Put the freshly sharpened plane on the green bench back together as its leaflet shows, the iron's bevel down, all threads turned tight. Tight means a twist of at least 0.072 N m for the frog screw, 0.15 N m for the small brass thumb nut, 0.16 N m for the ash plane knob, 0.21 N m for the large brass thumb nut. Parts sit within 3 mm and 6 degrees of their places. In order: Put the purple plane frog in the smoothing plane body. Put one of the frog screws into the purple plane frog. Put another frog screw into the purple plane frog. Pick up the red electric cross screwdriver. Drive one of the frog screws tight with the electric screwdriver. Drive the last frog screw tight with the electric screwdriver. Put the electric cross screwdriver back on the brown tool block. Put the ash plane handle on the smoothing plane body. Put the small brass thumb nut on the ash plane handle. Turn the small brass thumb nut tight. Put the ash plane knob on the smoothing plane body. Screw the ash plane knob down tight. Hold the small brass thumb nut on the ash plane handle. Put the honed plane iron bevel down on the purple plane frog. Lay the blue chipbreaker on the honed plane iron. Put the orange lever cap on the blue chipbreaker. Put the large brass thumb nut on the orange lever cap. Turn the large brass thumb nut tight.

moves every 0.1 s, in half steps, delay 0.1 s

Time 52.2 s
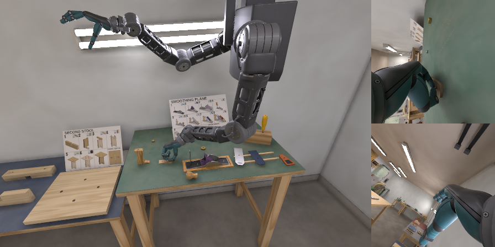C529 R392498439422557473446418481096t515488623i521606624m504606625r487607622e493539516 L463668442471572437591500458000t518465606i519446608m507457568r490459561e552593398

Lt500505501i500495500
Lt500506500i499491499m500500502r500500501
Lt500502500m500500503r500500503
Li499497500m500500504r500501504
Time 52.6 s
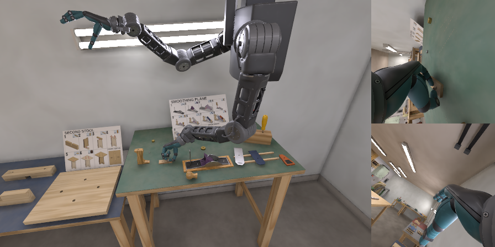C529 R392498439422557473446418481096t515488623i521606624m504606625r487607622e493539516 L463668442471572437591500458007t517470607i519439608m507457570r490459562e552593398

Lm500500503
Lm500500502r500500502
L502500499m500500502
hold
hold
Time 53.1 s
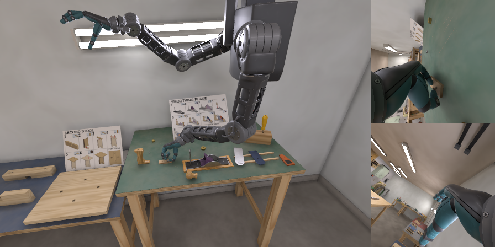C529 R392498439422557473446418481096t515488623i521606624m504606625r487607622e493539516 L463668442471572437591500458007t517469606i518437608m507457574r490460566e553593398

L500500497511500494500
L499498496534500485500e506500455
L497494492552500476500e489498418
L494494492560500473500e477494407
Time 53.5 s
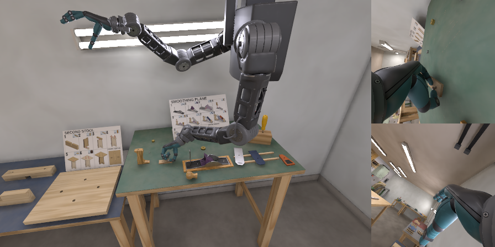C529 R392498440423557473446418481096t515488623i521606624m504606625r487607622e493539516 L464669442476582448591500458007t517469606i518437608m507457574r490460566e554593394

L495496496561500471500e488492424
L496498498562500473500
L496498495561500474500
L494500492560500473500
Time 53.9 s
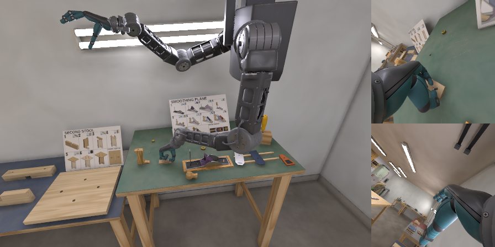C529 R392498440422557473446418481096t515488623i521606624m504606625r487607622e493539516 L464669443494599487591500458007t517469606i518437608m507457574r490460566e551592379

L494500495560500473500
L495502494555500473500
L495502494543498480500
L495502494528498487500
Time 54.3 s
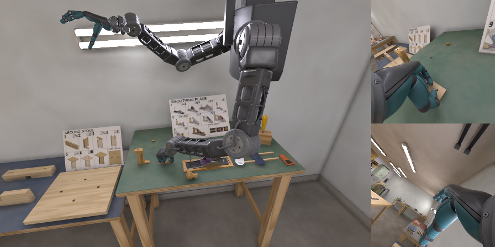C529 R392498439422557473446418481096t515488623i521606624m504606625r487607622e493539516 L464669443512596524590500457007t517469606i518437608m507457574r490460566e544587366

L500502500515500494500
L499502498506500498500
hold
L500500500
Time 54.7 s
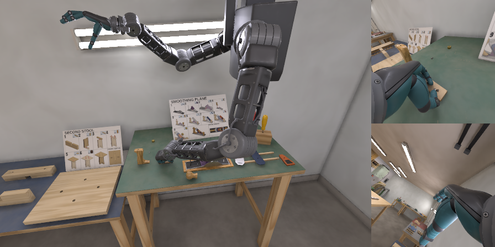C529 R392498439422557473446418481096t515488623i521606624m504606625r487607622e493539516 L463669443515593533591500458007t517469606i518437608m507457574r490460566e539585362

hold
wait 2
L503500500500492500500t500495500i500505500
L506502501500484500500
L508502501500486500500i501505500
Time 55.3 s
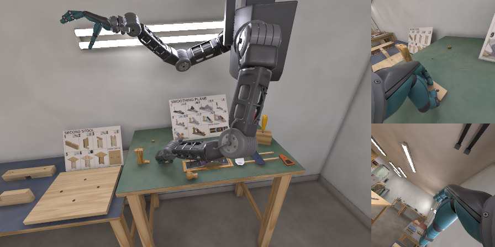C529 R392498439422557473446418481096t515488623i521606624m504606625r487607622e493539516 L463669443515593534591500460005t517468607i518439608m507457574r490460566e540585362

Lt500498500i501505500
Li501505500
Lt500503500i500505500
Lt500500499i500502499m500500499
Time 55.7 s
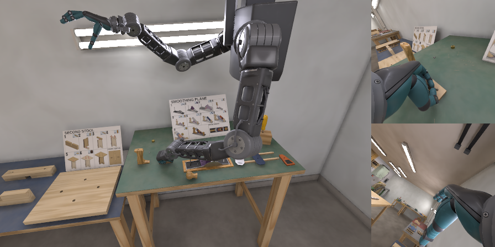C529 R392498439422557473446418481096t515488623i521606624m504606625r487607622e493539516 L464670443513593535594500465000t517463607i519445608m507457574r490460566e544587364

Lt500499499i500502499m500500497r500500498
Lt500497499i500502499m500500497r500500497
Lm500500497r500500497
Lm500500497r500500497
